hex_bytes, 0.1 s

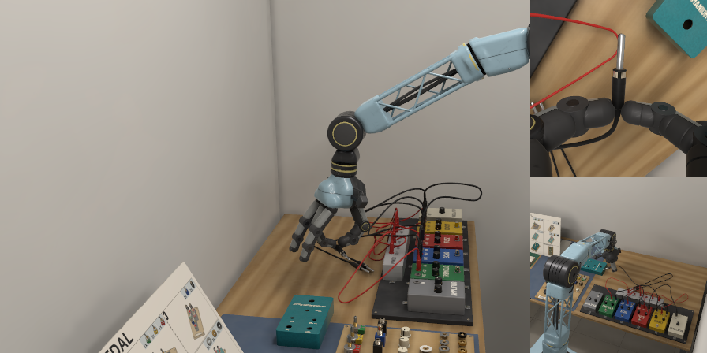R 138 595 1486, -11 99 -1, -93 -11 -35, 5, tips 0 -16 158, 30 95 176, 0 12 160, -30 95 177. Base. Camera 722, -1 27 96, 100 5 0

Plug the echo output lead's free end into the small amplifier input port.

86880A80E7F27D76C9FFF800800800800800800800800800800800800800800800
